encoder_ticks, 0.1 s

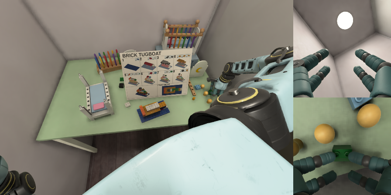R joints 36 92 -93 64 126 -43 4, 219 -681 13, 0 0 -100, 66 -75 0, 18, tips 19 -17 109, 19 17 109, -19 17 109, -19 -17 109. L joints -28 5 7 137 -9 64 98, 294 214 490, 14 -27 95, -2 -96 -27, 46, tips 19 31 131, 19 -32 131, -19 -31 131, -19 31 131. Torso joints 731. Base. Head -34 57. Camera 108 -41 659, 44 -31 -84, -57 -82 0
2461,3097,993,2772,3477,1560,2099,18,19,-17,109,19,17,109,-19,17,109,-19,-17,109,1728,2106,2130,3604,1940,2778,3168,46,19,31,131,19,-32,131,-19,-31,131,-19,31,131,731,0,0,2048,1656,2700

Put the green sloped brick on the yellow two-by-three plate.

2460,3094,992,2770,3478,1562,2099,16,19,-16,108,19,15,108,-19,15,108,-19,-15,108,1728,2105,2130,3604,1940,2778,3168,46,19,32,130,19,-32,131,-19,-32,131,-19,31,132,731,0,0,2048,1656,2700
